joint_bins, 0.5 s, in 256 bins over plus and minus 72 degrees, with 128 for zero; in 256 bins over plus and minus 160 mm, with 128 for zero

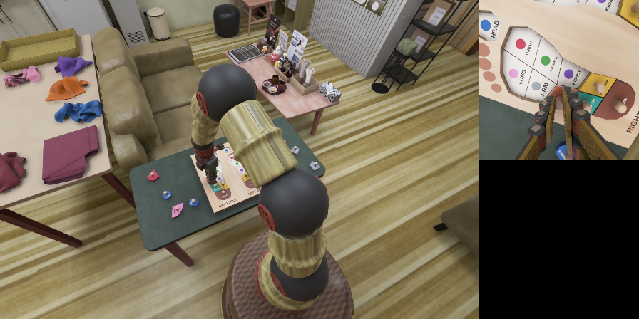R joints -2 23 37 94 0 25 -108, 551 16 64, 0 0 -100, -94 -33 0, 10. Torso joints 287. Base. Camera 40 156 967, 49 -28 -83, -50 -87 0

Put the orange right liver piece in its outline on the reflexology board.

128 129 129 127 128 126 128 11 128 128 128 128
